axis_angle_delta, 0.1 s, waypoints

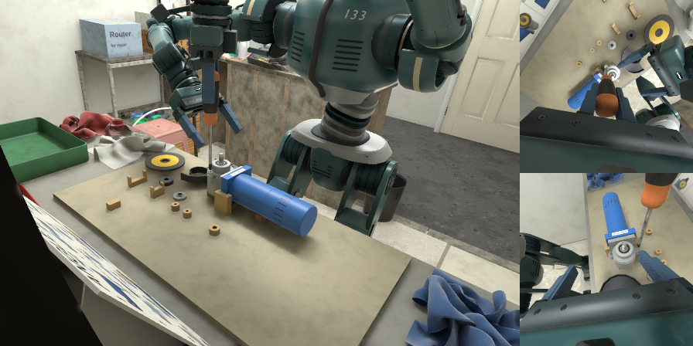R 347 -108 136, -1 77 -64, 100 1 0, 110. L 419 -61 251, 0 0 -100, -81 -58 0, 29. Base. Camera 875 406 438, -71 -52 -47, -62 78 7

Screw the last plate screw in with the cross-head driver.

right position: 0.0 0.0 0.0; rotation: 0.10 -0.17 0.98 0.6
left position: 0.0 -0.1 0.0; rotation: 0.01 -0.01 1.00 14.5; gripper: 0.0
base: 0.0 0.0 0.0
